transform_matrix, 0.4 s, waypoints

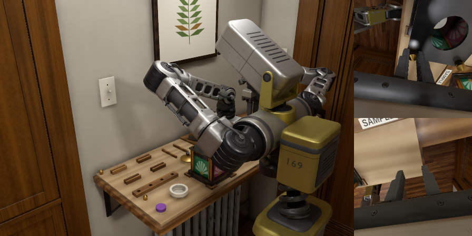R 320 -330 183, 0 1 -100, -5 -100 -1, 33. L 260 -65 153, -1 -14 -99, 100 -5 -1, 15. Base. Camera -369 841 702, 66 -66 -37, -71 -70 -2
right matrix: 0.999 -0.053 -0.001 0.320 -0.053 -0.999 0.006 -0.330 -0.001 -0.006 -1.000 0.183; gripper: 0.033
left matrix: 0.052 0.999 -0.014 0.260 0.989 -0.053 -0.138 -0.065 -0.139 -0.006 -0.990 0.153; gripper: 0.015
base: 0.000 0.000 0.000

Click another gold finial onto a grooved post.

right matrix: 0.999 -0.053 -0.001 0.320 -0.053 -0.999 0.006 -0.329 -0.001 -0.006 -1.000 0.183
left matrix: 0.051 0.999 -0.003 0.261 0.989 -0.051 -0.138 -0.065 -0.138 0.005 -0.990 0.151; gripper: 0.026
base: -0.001 0.000 0.000
